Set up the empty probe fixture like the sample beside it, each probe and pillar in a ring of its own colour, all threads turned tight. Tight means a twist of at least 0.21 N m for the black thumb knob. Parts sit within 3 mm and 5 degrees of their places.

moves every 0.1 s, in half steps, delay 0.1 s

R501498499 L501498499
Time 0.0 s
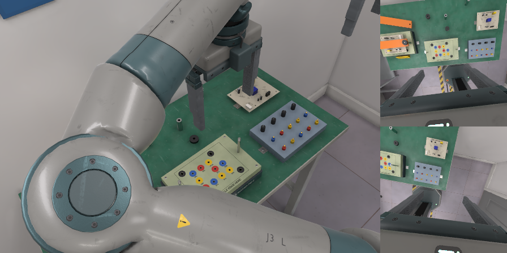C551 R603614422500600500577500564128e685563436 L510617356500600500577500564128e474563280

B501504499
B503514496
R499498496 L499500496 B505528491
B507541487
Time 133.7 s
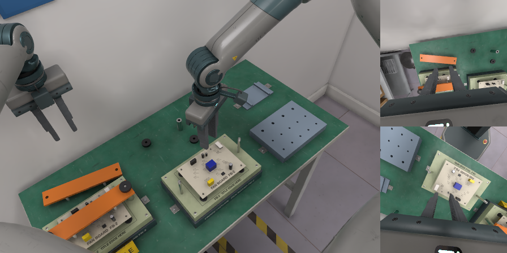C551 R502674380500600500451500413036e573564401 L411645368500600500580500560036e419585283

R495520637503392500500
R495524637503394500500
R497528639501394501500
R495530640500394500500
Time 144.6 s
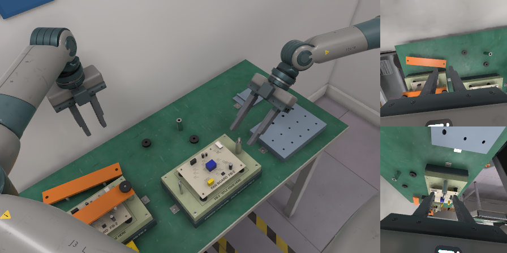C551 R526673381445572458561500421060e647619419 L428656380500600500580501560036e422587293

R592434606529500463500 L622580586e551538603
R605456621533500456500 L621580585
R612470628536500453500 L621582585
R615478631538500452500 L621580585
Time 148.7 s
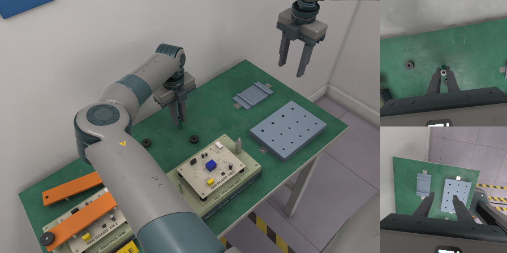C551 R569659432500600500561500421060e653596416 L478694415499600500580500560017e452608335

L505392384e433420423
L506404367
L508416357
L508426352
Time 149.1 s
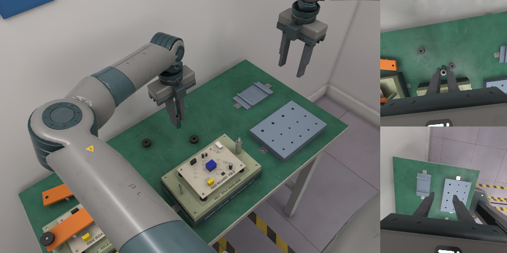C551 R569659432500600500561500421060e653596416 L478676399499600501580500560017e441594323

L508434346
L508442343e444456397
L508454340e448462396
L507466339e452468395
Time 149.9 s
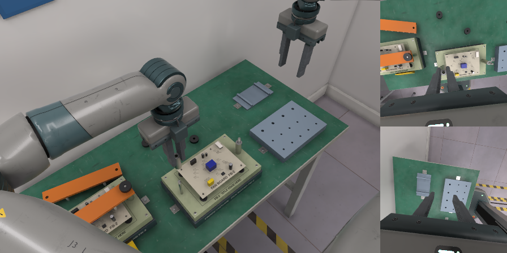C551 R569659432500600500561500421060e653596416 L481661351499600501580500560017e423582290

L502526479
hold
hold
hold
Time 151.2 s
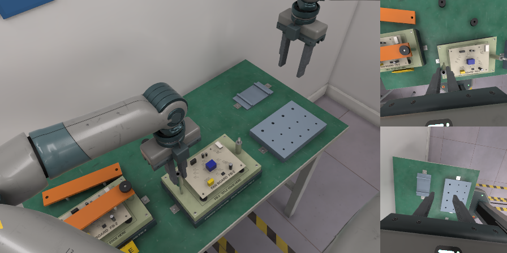C551 R569659432500600500561500421060e653596416 L481671346499600500580501560017e420588289

L500566497e495542513
L500550497e497528508
L500528497
hold
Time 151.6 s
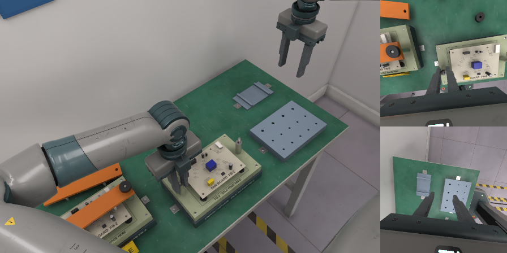C551 R569659432500600500561500421060e653596416 L481683346500600500580501560017e420595291

hold
hold
L500502497501500499540
L500502497501498499540
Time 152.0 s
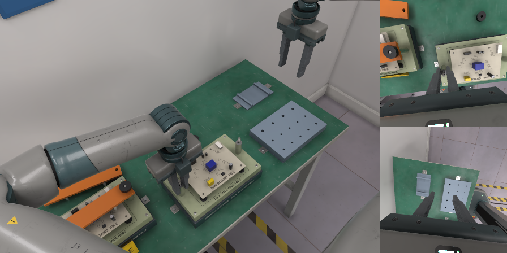C551 R569659432500600500561500421060e653596416 L481684346499600500580501560017e420595292

L500500497500498500539
L500496497500500500500
hold
hold
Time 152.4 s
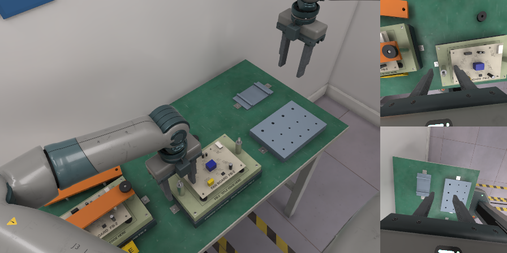C551 R569659432500600500561500421060e653596416 L481685346500600500579500561068e420595291

L500492497
L499456499
L494416500500502500500
L470388503500516500500
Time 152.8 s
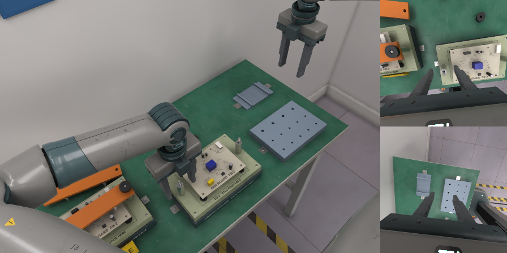C551 R569659432500600500561500421060e653596416 L481681346500600500580500561068e420594291

L440384509500536500500
L404402517500560500500e477500437
L380424520500580500500e473530438
L365448521500592500500
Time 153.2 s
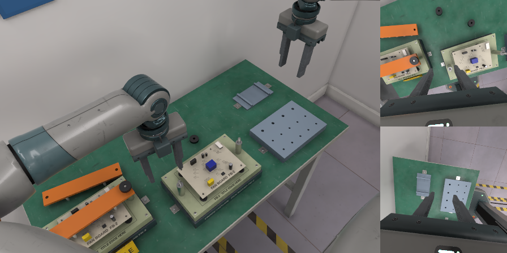C551 R569659432500600500561500421060e653596416 L471663348500600500591500542068e418587283

L359466523499598501500
L359480523500598503500
L359492523500600503500
L357508525500600503500
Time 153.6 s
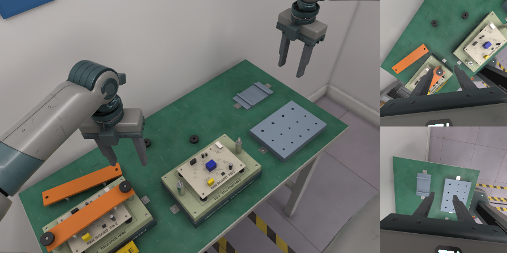C551 R569659432500600500561500421060e653596416 L448658353501600500599499489068e414593275

L357524525500600503500
L357542525503598503500
L362562524503596503500
L373584521503588503500
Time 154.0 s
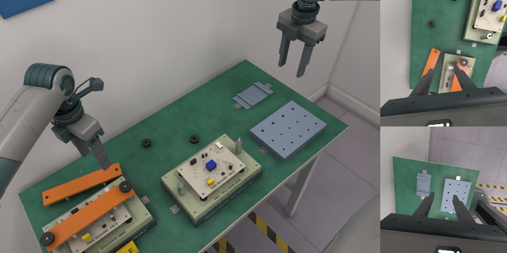C551 R569659432500600500561500421060e653596416 L425662357501600500578499438068e413599273

L389606518500578503500
L413622515501560504500
L437632511501540504500e503558521
L462620505501522504500e504552516
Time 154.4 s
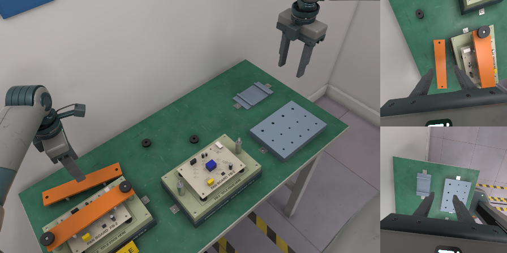C551 R569659432500600500561500421060e653596416 L408678360501600500546499411068e413608275

L479596503
L493562501
hold
L501512499
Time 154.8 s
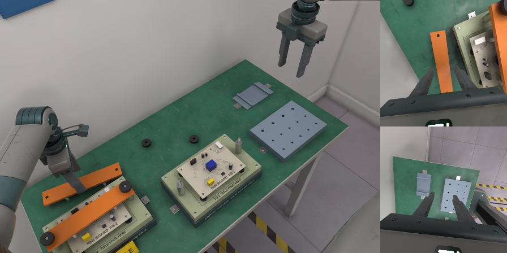C551 R569659432500600500561500421060e653596416 L404694361500600500540500408068e413615276

L501502499
hold
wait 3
L503498500
hold
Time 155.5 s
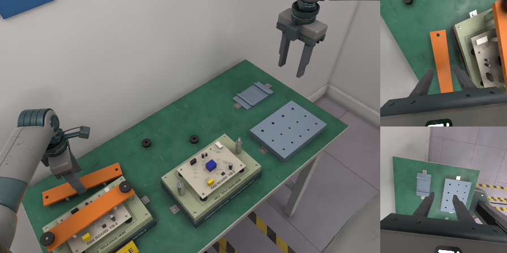C551 R569659432500600500561500421060e653596416 L404694361500600500540500408068e413616276

hold
hold
L501500499
L501512499
L501526499
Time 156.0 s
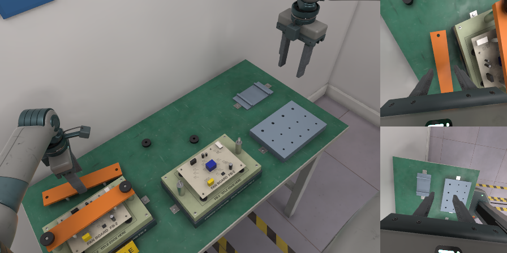C551 R569659432500600500561500421060e653596416 L404695361500600500540500408068e413616277

L501536499
L501536499
L501524499
hold
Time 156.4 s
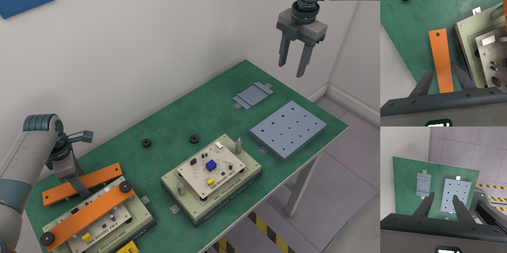C551 R569659432500600500561500421060e653596416 L404700361500600500540500408068e413618277

hold
hold
hold
L501498499500500500460
L501498499500500500460
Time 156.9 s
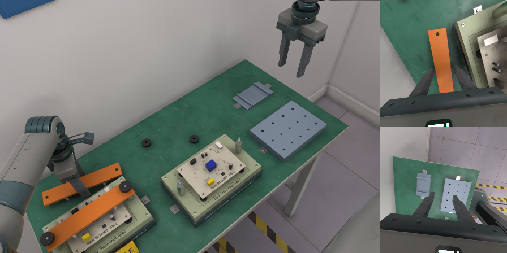C551 R569659432500600500561500421060e653596416 L404701361500600500540500408068e413619277

L501498499500500500460
L501498499500500500490
L501492499501500499490
L501480499501500499490
L503450497
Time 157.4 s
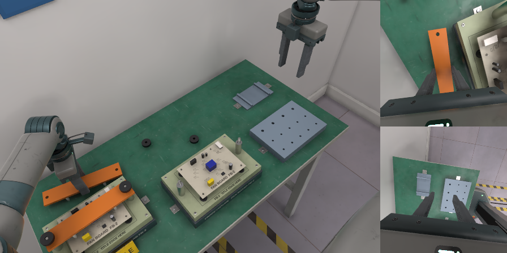C551 R569659432500600500561500421060e653596416 L404701361500600500540500408047e413619277

L509408498500500500500
L523372498e500440500
L540352499500498500500e501426504
Re496496501 L565350500500496500500
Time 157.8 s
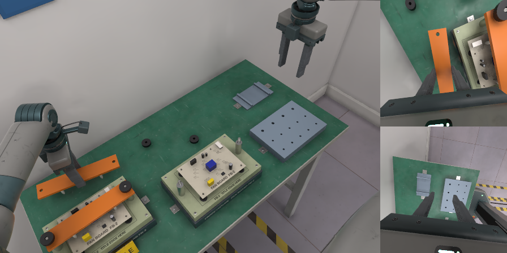C551 R569659432500600500561500421060e653596416 L406687361500600501540501408047e413614276

L588362498500494500500
L610378499499492499500
L632398499499490499500
L646420499499490499500
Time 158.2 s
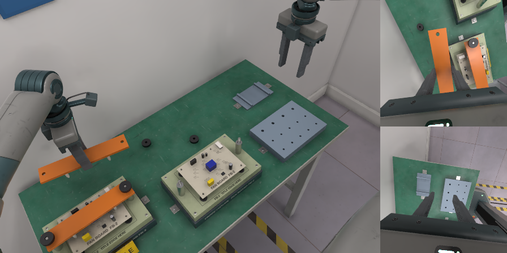C551 R569659432500600500561500421060e653595416 L420665361500600501543501410047e413602275

L657440500499490499500
L663460500499488499500
L668476500499488499500e524474562
L668490500499488499500e528476569
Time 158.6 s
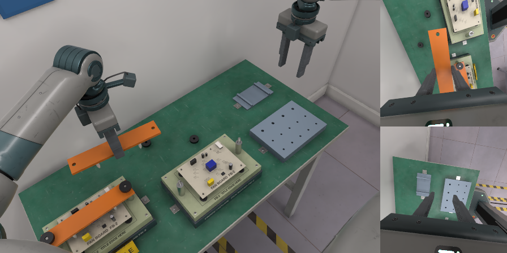C551 R569659432500600500561500421060e653595416 L445655362499600501549501413047e415596281

L670502499499488499500
L668516500500488497500
L668528500500488497500
L663544500500488497500
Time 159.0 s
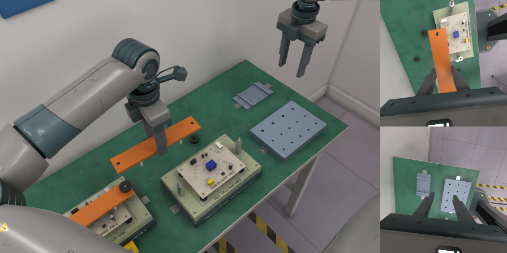C551 R569659432500600500561500421060e653595416 L472656362499600500555501416047e420593292

L657556500500488497500e556514603
L637568499e554524594
L605574499500494497500e545532576
L568568497
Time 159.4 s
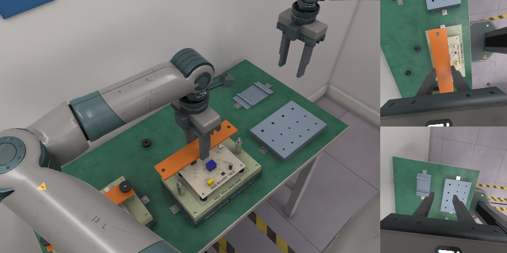C551 R569659432500600500561500421060e653595416 L496665363499600500560501420047e429594308

L534554496
L513532496
L503516497
L500504497
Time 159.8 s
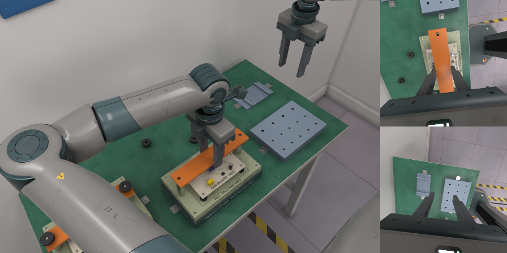C551 R569659432500600500561500421060e653595416 L503674363500600500561500421047e432599315

hold
hold
hold
hold
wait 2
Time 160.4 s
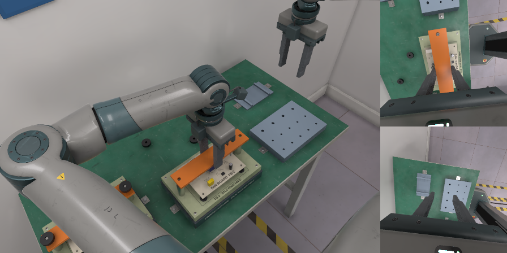C551 R569659432500600500561500421060e653595416 L503674363500600500561500420047e432600315

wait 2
L497500497
L497502497
L497506497
L497512497
L500520497
L500526497
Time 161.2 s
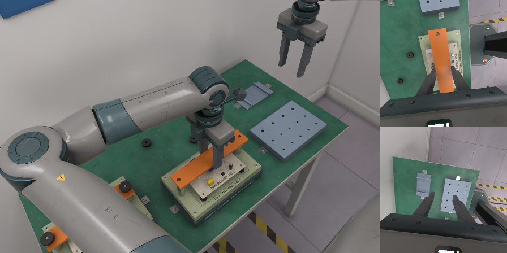C551 R569659432500600500561500421060e653595416 L502675363500600500561500420047e432600315

L500524497
L500518497
L500510497
hold
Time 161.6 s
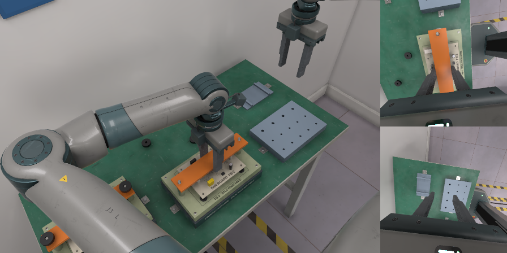C551 R569659432500600500561500421060e653595416 L502679363500600500561500420047e432603315

hold
hold
L499500499500500500510
L499498499500500500509
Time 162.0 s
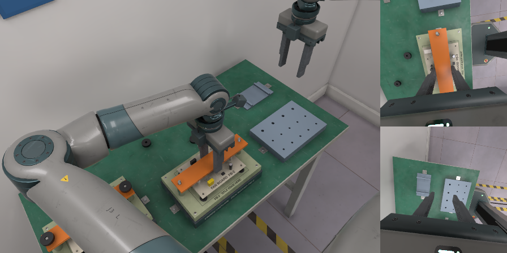C551 R569659432500600500561500421060e653595416 L502680362500600500561500420047e432604315

hold
hold
L500494497
L499472496
L499450501500494500500
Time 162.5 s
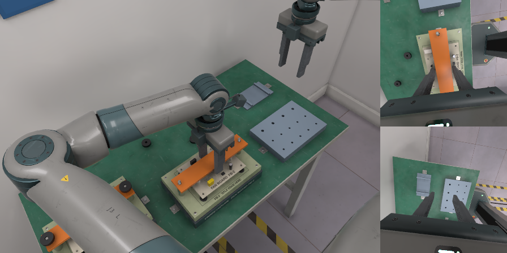C551 R569659432500600500561500421060e653595416 L502680363500600500561500420056e432604315

L489438526500472500500
L482442557500444500500
L474470584500420500500
L467498598500404500500e526496531
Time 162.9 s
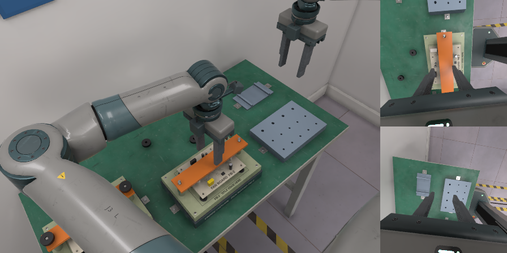C551 R569659432500600500561500421060e653595416 L501672366500600500570500429056e433599316

L466528602501396499500e528514537
L464546603503392500500e532522541
L464566603503390500500e536536545
L466582602501392501500
